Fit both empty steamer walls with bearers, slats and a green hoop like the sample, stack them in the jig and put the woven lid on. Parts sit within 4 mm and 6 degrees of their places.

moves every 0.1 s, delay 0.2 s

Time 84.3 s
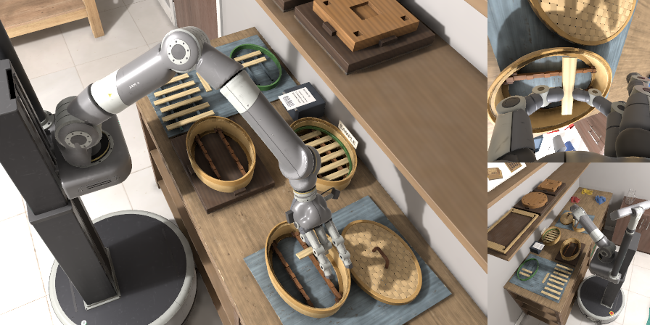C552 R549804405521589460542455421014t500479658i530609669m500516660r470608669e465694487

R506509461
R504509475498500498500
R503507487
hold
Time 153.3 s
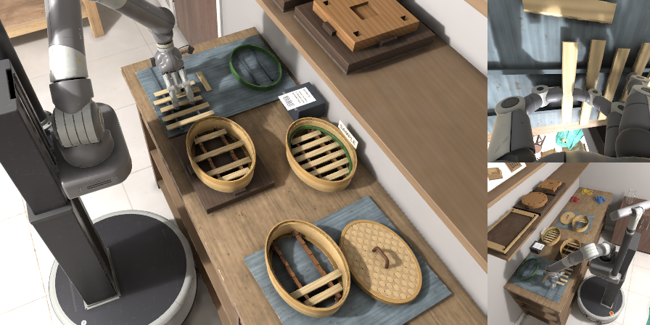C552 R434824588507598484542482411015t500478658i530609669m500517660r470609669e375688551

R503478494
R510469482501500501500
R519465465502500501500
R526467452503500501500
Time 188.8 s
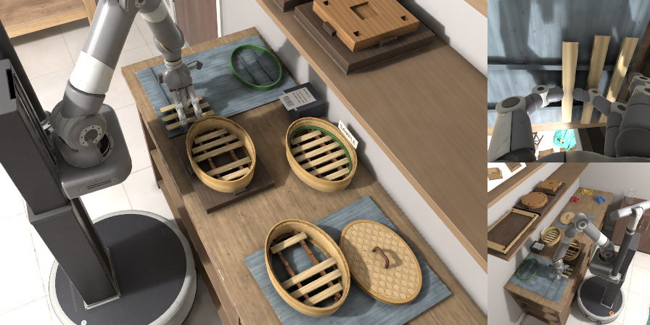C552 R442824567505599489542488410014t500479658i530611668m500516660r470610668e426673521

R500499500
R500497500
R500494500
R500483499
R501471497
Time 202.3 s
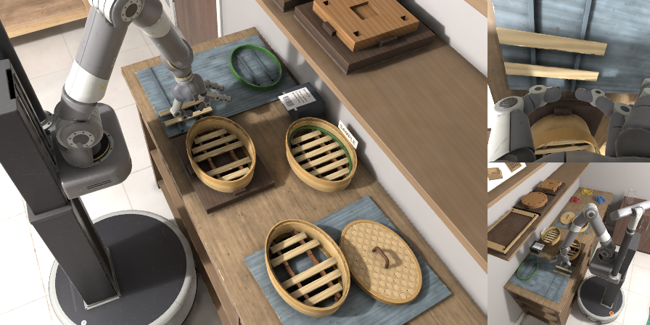C552 R457815550512599508582486555023t500475658i530624657m500522661r470623659e427664494

R494495502499460500500e518507476
R494497503499460500500e519509479
R494499503499460501500
R494501503500461501500
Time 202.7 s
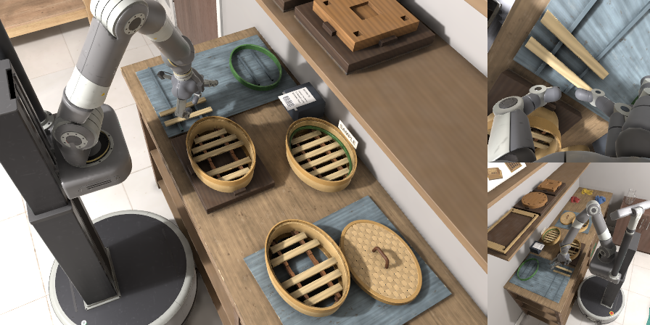C552 R454811551506599512536487592023t500475658i530624657m500522661r470623659e431664484

R495504502500466500500
R496507502500472500500
R497510502499480500500
R498511501499489500500
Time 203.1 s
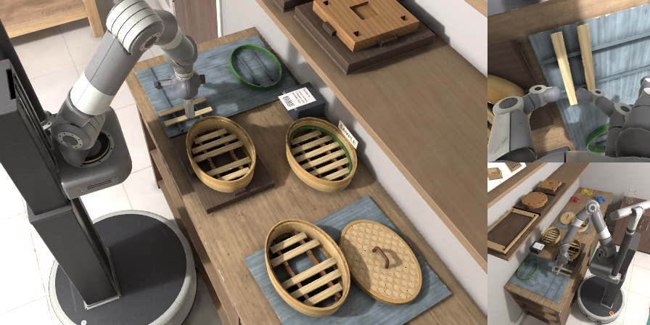C552 R451811552498599513485487598023t500475658i530624657m500522661r470623659e440670477

R499507501500495500500
R500502500
hold
hold
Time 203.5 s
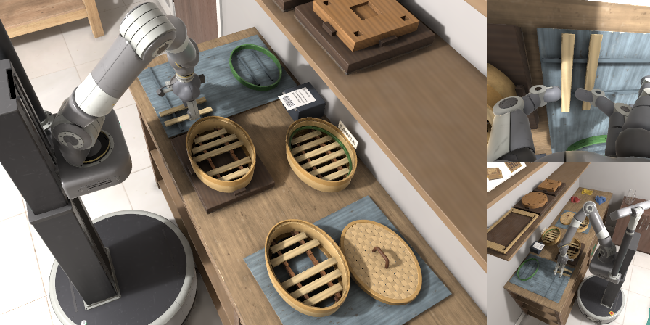C552 R450815552495599511459488590023t500475658i530624657m500522661r470623659e446674478

hold
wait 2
R499507500
R498514500
R498516500
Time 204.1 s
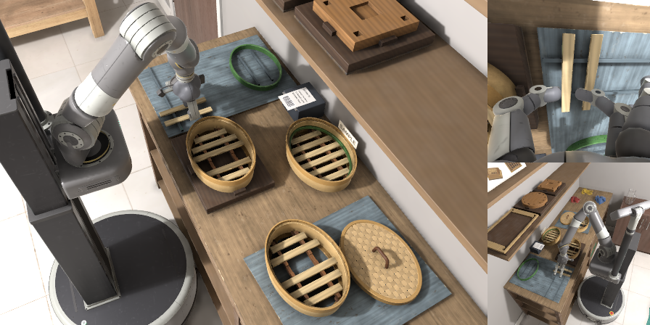C552 R450815552495599511459488591023t500475658i530624657m500522661r470623659e446674478

R498514500
R499510500
R499507500
R500505500
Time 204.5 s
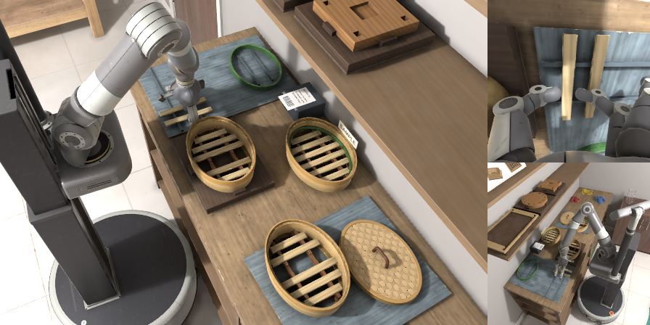C552 R449821552495599511459488591023t500475658i530624657m500522661r470623659e449676482

R500503500
hold
hold
Rt500504500m500495499r500502498
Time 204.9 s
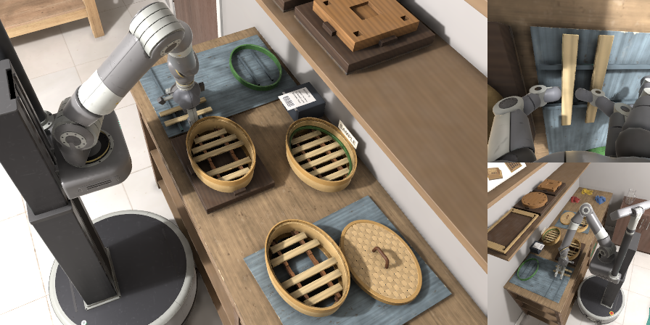C552 R449824552495599511459488591023t500475658i530624657m500522661r470623659e450677483

Rt500505500m500494499
Rt500505500
Rt500504500m500495500
Rt500499500m500499500
Rt500500499i500495504m500496498r500499500
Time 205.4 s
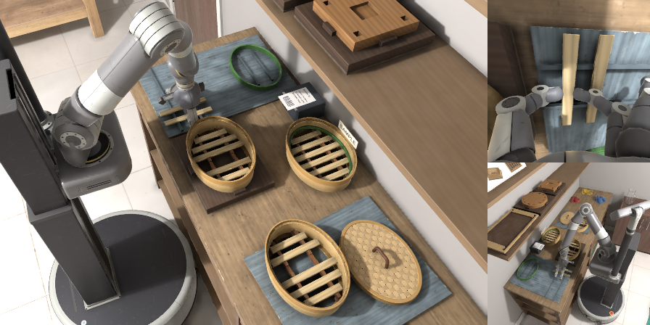C552 R449824552495599511459488591015t500478658i530624657m500517660r470622659e450677484

Ri500493506r500497502
Rt500502499i500493506m500496498r500497503
Ri500493505r500499501
Ri500492506
Ri500493505r500499500
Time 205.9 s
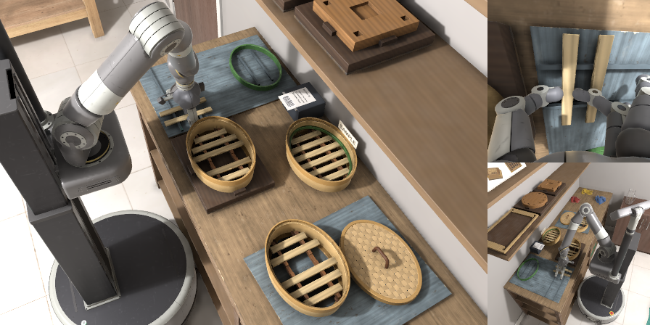C552 R449824552495599511459488591015t500478658i530618662m500516660r470616665e450677484

Ri500494504r500499501
hold
Rm500496498r500497502
Rr500499501
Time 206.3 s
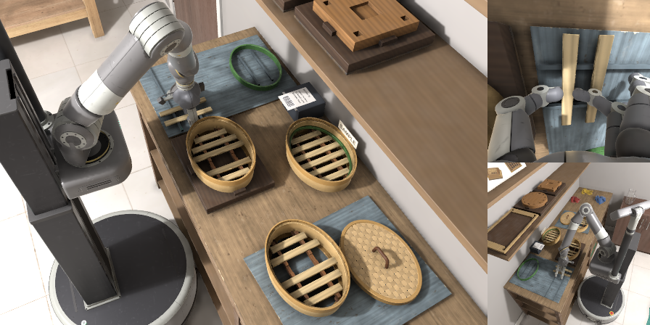C552 R449824552495599511459488591015t500479658i530611668m500517660r470615665e450677483

R500499500
R500497500
R500494499
R500485499
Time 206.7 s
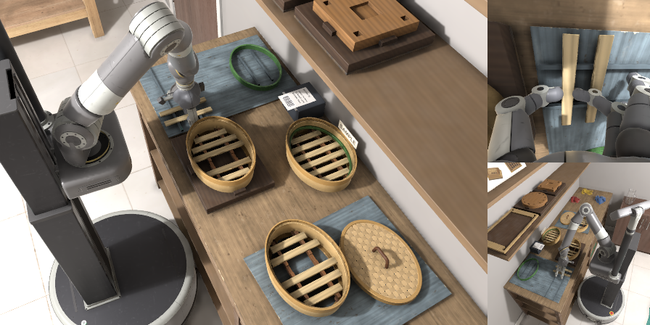C552 R449824552495599511459488591015t500479658i530608669m500516660r470613667e450677483

R500474500
R500460500e481484476
R502451497e475482470
R513461480499500500500e475485467
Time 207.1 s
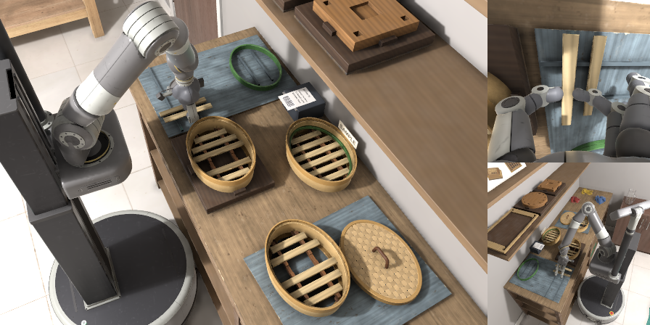C552 R449817552495599511459488591015t500479658i530608669m500516660r470614666e446674479

R524477462498500500500e480491465
R531487453498500500500e484496465
R532491449497500500500e485498467
R531495448497500499500e487500471
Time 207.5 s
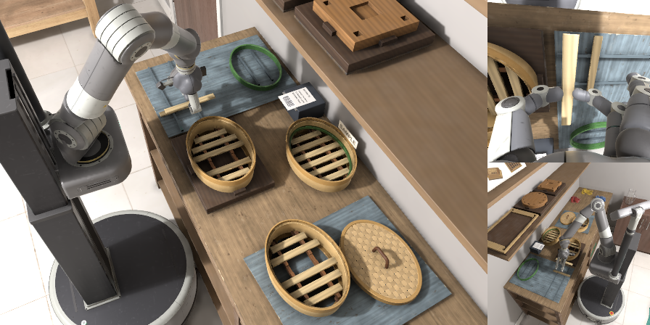C552 R454800544496599510459489591015t500479658i530608669m500516660r470614666e435667465

R531498448497500499500
R531503448497500499500
R530507449496500499500
R526509455496500499500
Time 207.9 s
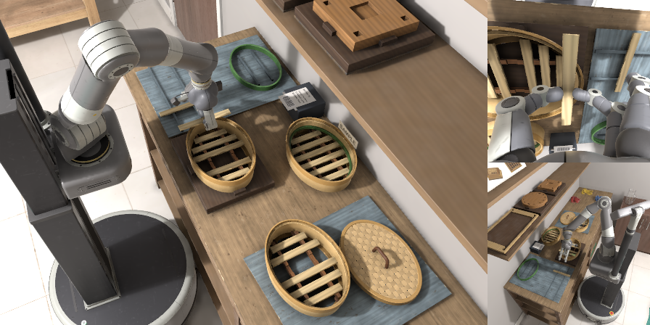C552 R468798521497600508459492591015t500479658i530608669m500516660r470614666e429667451

R521511463
R515511473498500498500
R510509482
R504505491
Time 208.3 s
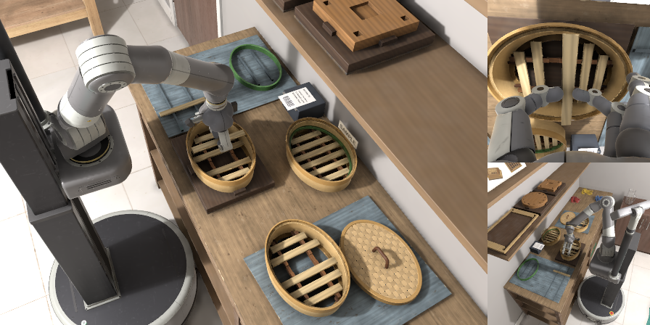C552 R480801502498600504458495591015t500479658i530608669m500516660r470614666e429669444

hold
R500500500499500500500
hold
hold
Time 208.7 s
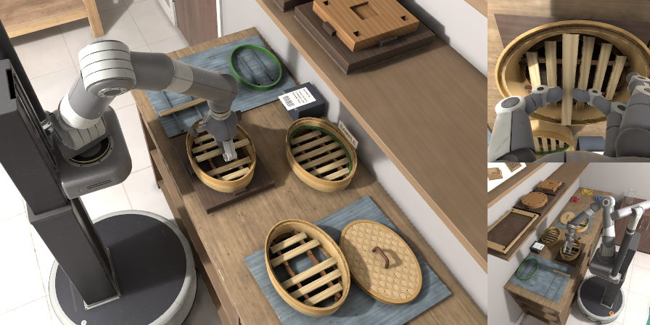C552 R482804497499600503458497591015t500479658i530608669m500516660r470614666e429670442

hold
hold
R499512500
R499523500e516511497
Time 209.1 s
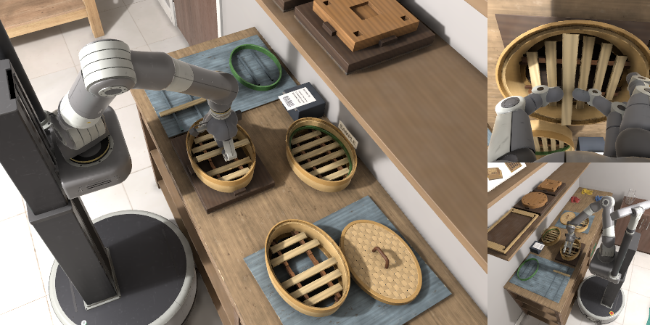C552 R482804497499600502458497591015t500479658i530608669m500516660r470614666e430670443

R500525500
R500520500
R499513500
R500506500m500497499
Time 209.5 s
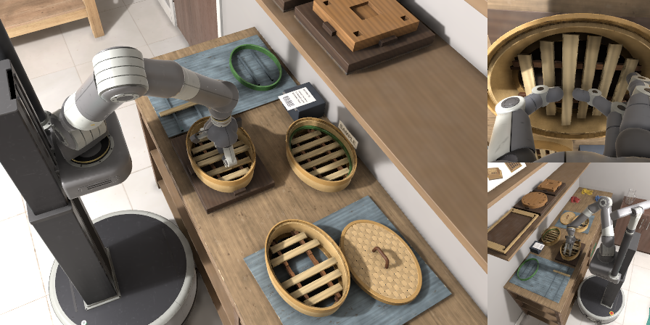C552 R482813497498600502458497591015t500479658i530608669m500516660r470614666e435674442

Rt500501500m500499500
Rt500499500m500501500r500499500
Rt500497500m500502500
Rt500496500m500504500
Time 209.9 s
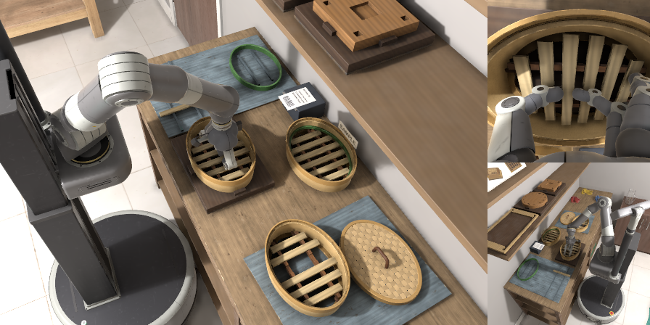C552 R482815497497600504458495591015t500479658i530611667m500517660r470615666e438676441

R499502500t500497500m500504500r500502499
hold
hold
Ri500496503r500502498
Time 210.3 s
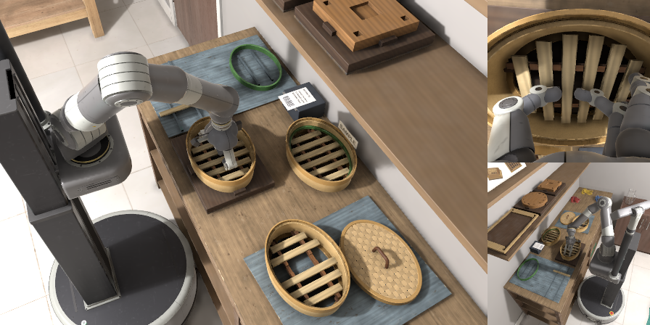C552 R482815497498600505458495591021t500476658i530611667m500520660r470612667e438676441

Ri500495503
Rr500502498
Ri500494504r500504497
Rr500504497
R500499499i500494504r500504497
R500487500i500493504
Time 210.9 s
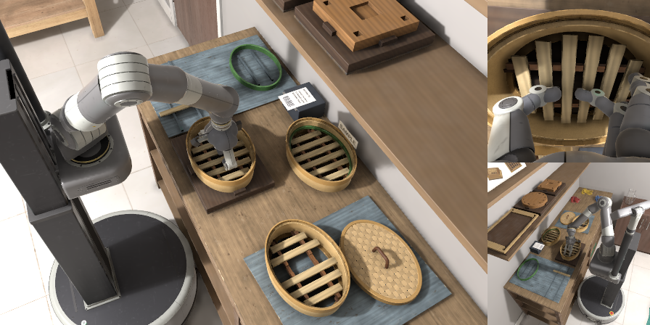C552 R482815497498600505458495591023t500475657i530610668m500521660r470612667e438676441

R499472502i500493504r500502498
R493458511i500504498m500501500r500504497
R486454523500500500500i500513492r500506495e469478511
R477467540501500501500t500501500i500515489r500509493e482485515
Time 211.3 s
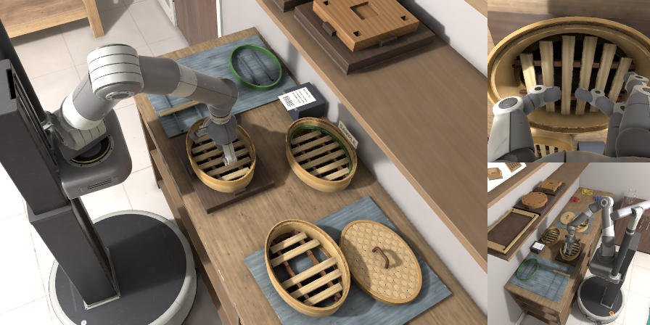C552 R482809498498600503458496591023t500475658i530604671m500521660r470614666e433673442

R470485553502499501500i500512491r500508493e498491521
R467497560502499502500i500508493r500508493e509496524
R466503561503499502500r500505496e516500526
R468508557503499502500i500501499r500505496e523506524
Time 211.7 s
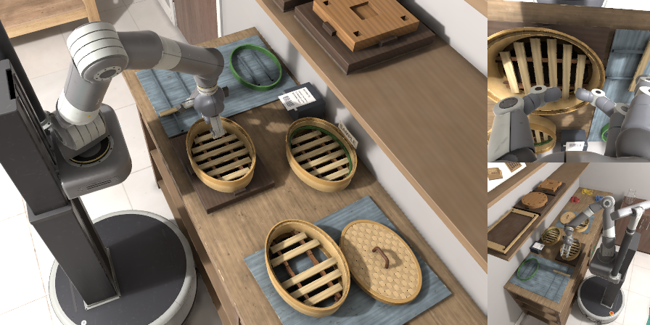C552 R470795517498600504458495591023t500476658i530622660m500522660r470619662e424665450

R470511553503499502500e527509524
R470515554504499501500i500503497e535517523
R469519556504499501500i500504496r500502498e547528523
R471524551i500504496e545530530
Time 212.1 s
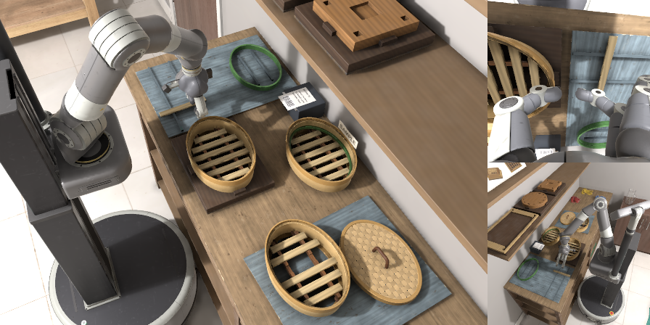C552 R457799541496600507457492590023t500476658i530621660m500522660r470623658e433667462

R476528542503499501500i500503497
R483527529e516513534
R491522515502500501500e508508525
R497514506i500503497
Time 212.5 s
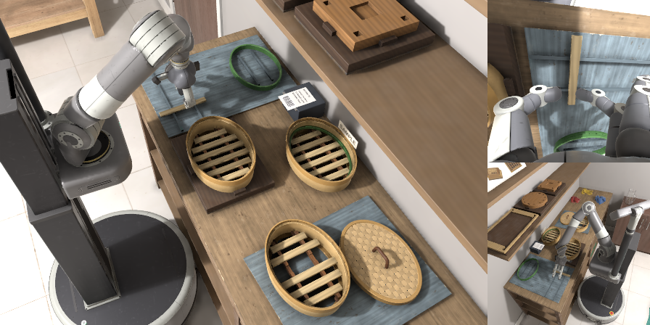C552 R445810562495599510456489589023t500476658i530620661m500522660r470623659e450678476

Ri500503497
Ri500503497
Ri500507494
hold
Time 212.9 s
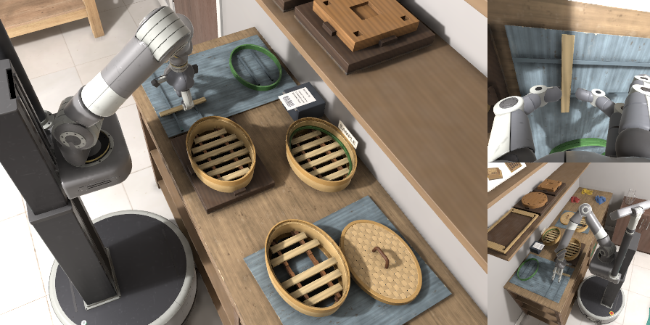C552 R443815564494599511456488589023t500476658i530618663m500522660r470623659e453680484

Ri500507493
Ri500503497
Ri500502498
Ri500503497
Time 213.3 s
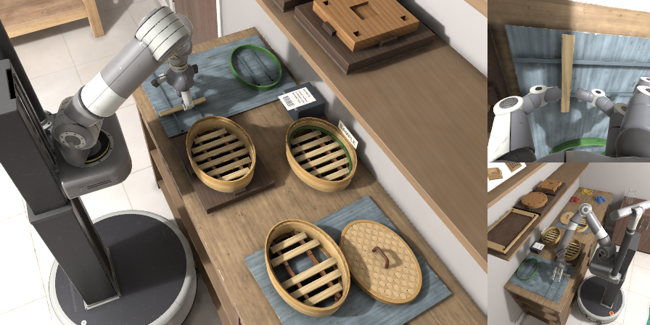C552 R443815564494599511456488589023t500476658i530623659m500522660r470623659e453680483

Ri500504496
hold
R500506500
R499513500i500503497
R499516500
R499515500
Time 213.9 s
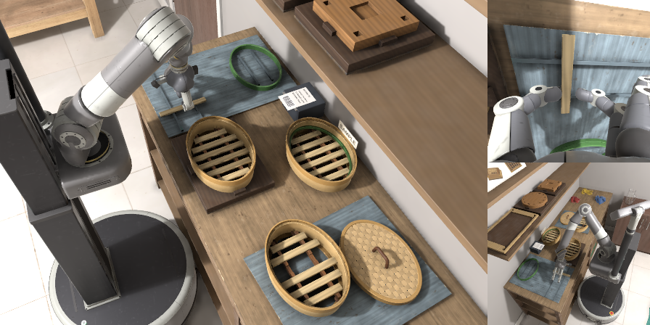C552 R443816564494599511456488589023t500476658i530622660m500522660r470623659e453680484

R499512500
R500508499i500503497
R500505500
R500503500
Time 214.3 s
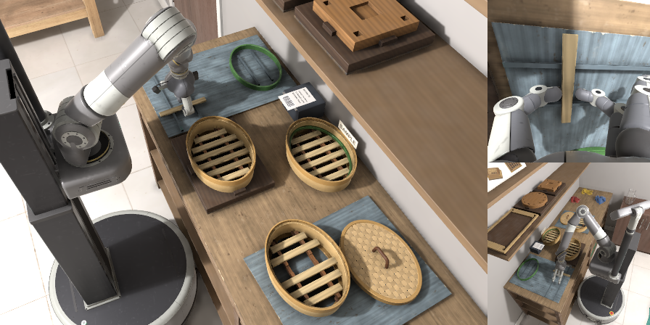C552 R443823564494599511456488589023t500476658i530621660m500522660r470623659e455683488

R500502500i500503497
hold
Ri500503497
Rt500505500i500506495m500495499r500502498
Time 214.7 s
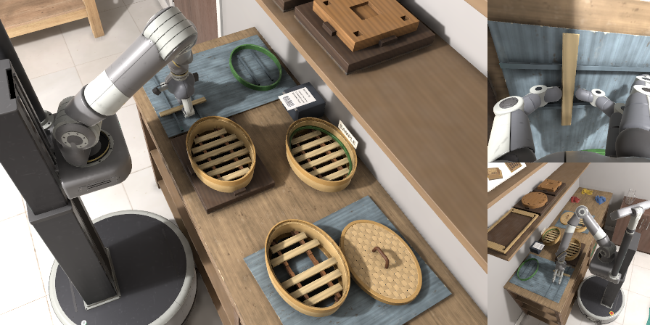C552 R443824564494599511456488589023t500476658i530620661m500522660r470623659e456684489

hold
Rm500495500
Rt500503500m500495500
Rt500499499i500501499m500498499r500502498
Rt500500499i500497503m500497498r500499501
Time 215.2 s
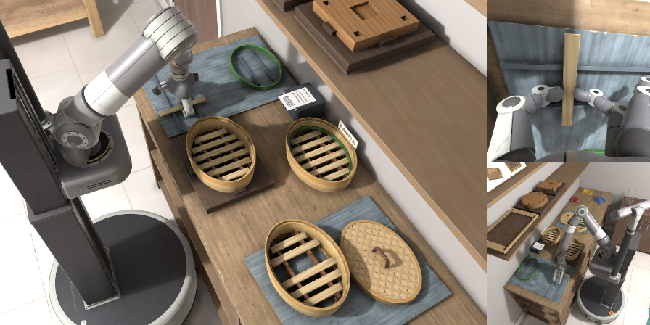C552 R443824564494599511456488589015t500479658i530623658m500518660r470622659e456684489

Ri500495504r500496503
Rt500503499i500494505m500497498r500496503
Ri500495504m500497499r500496503
Ri500494504r500494504
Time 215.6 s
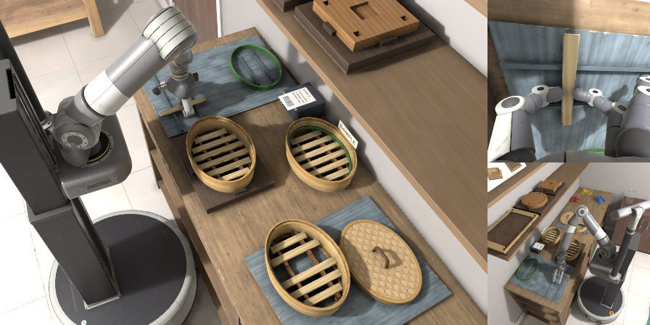C552 R443824564494599511456488589015t500479657i530620662m500517660r470619662e456684489

Ri500496503r500494504
Ri500496503r500494504
Ri500495503r500495503
Ri500497502m500496498
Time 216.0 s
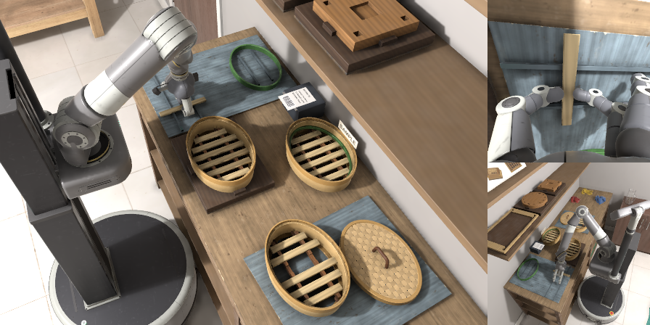C552 R443824564494599511456488589015t500480657i530614666m500517660r470613666e456684489

R500500500
R500499500i500498501r500499501
R500497500
R500492499500501499500
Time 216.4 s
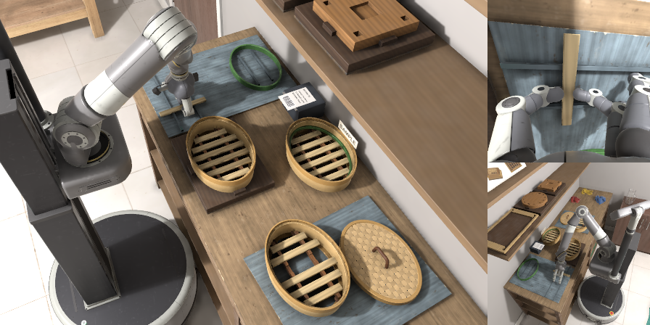C552 R443824564494599511456488589015t500480657i530610668m500517660r470608669e456684489

R501481498
R504470493500504500500
R511463481500511500500e480480465
R518462470499516500500e473477458
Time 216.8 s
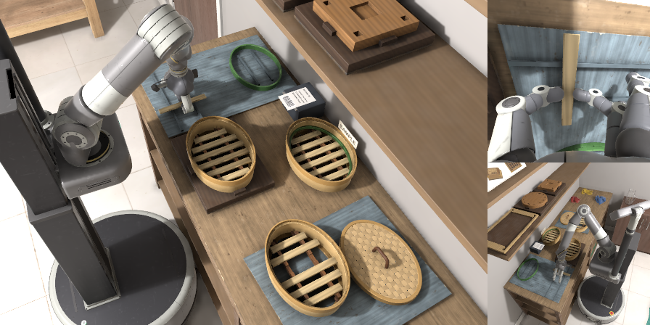C552 R443818563495599511457488590014t500480657i530608670m500517660r470608669e453681486

R523468461499521501500e462474463
R526476456499525501500e451469477
R529482450499527501500e444469490
R533485446498530500500e450476493
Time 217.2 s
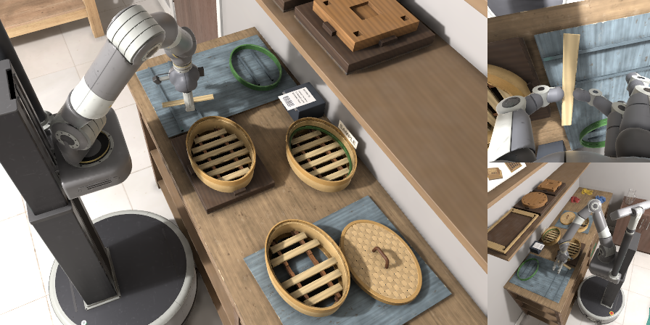C552 R450804552498599512479488597014t500480657i530608669m500517660r470608670e440670470

R534488444498532500500e464486492
R535491443498532501500e474491492
R535494442499532501500e482495493
R534496442499532500500e490497493
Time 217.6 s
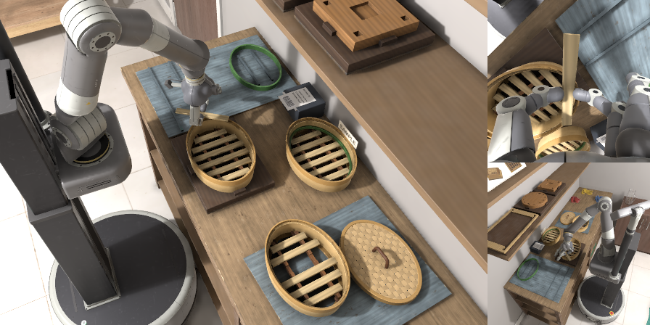C552 R466796526503599510529490595014t500480657i530608669m500517660r470608670e419660465

R534498443498532500500e497500493
R535499443498532501500
R535500443498532501500
R535501442499532501500
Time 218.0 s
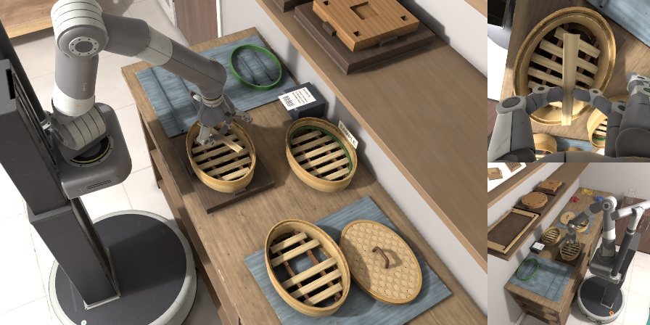C552 R480795504506600507567491574014t500480657i530608669m500517660r470608670e414658461

R535502443499532500500
R535504443498532500500
R536505443498532500500e521514482
R535506443499532501500
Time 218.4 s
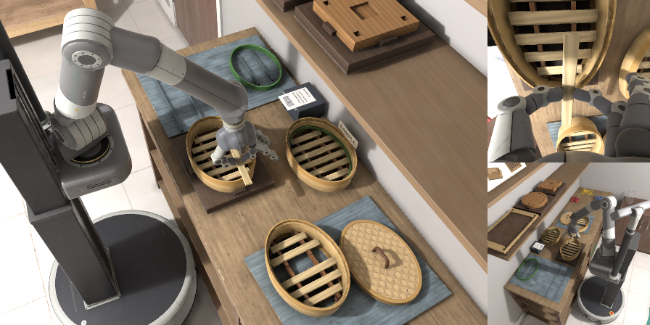C552 R496795478506600504594493533014t500480657i530608669m500517660r470608670e419662455

R535507443500532501500
R536507444499532500500
R536508444499532500500
R535510443499531500500e527526481
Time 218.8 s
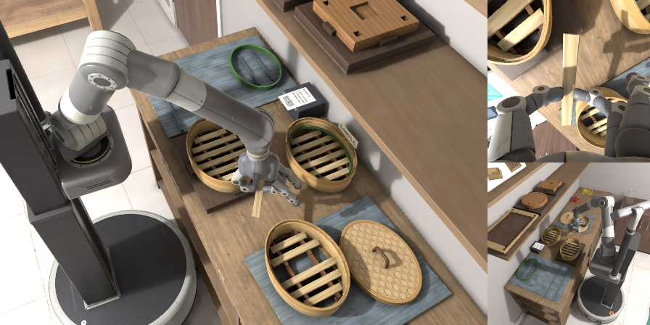C552 R513798450504600500597496478014t500480657i530608669m500517660r470608670e429669447

R535512443499531500500
R535513444500531500500
R532513449500529500500
R528514455499525500500
